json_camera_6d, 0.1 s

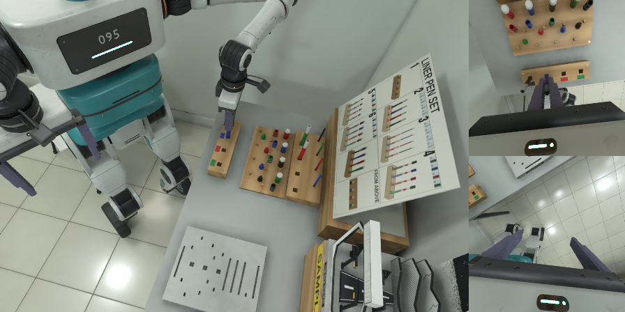R -357 30 619, -7 55 83, -75 52 -41, 128. L -15 -99 928, -7 56 83, -23 80 -56, 12. Base. Camera 817, 7 -55 -83
{"right": {"position": [-0.357, 0.030, 0.619], "rotation": [0.656, 0.653, -0.379, -0.751, 0.517, -0.411], "gripper": 0.128}, "left": {"position": [-0.015, -0.099, 0.928], "rotation": [0.970, 0.233, -0.071, -0.232, 0.798, -0.556], "gripper": 0.012}, "base": [0.000, 0.000, 0.000]}

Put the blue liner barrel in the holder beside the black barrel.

{"right": {"position": [-0.357, 0.030, 0.619], "rotation": [0.656, 0.653, -0.379, -0.751, 0.517, -0.411], "gripper": 0.128}, "left": {"position": [-0.016, -0.097, 0.932], "rotation": [0.970, 0.233, -0.072, -0.233, 0.798, -0.556], "gripper": 0.000}, "base": [0.000, 0.000, 0.000]}
